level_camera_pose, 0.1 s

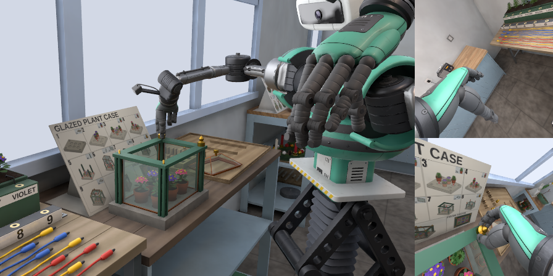R -143 342 1279, 0 100 1, -19 -1 98, 17, tips 15 31 124, 24 63 125, 6 63 125, -10 43 56, -22 42 51. L 150 100 438, 1 100 -1, 82 0 58, 96, tips 15 12 123, 21 -106 124, 4 -106 125, -13 -107 122, -28 -104 102. Base. Camera 550, 1 26 96, 100 -5 0
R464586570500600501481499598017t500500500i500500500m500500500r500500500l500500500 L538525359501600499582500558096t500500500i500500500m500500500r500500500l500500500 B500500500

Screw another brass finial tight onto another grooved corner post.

R464585570500600501479499598003t501501500m500499500
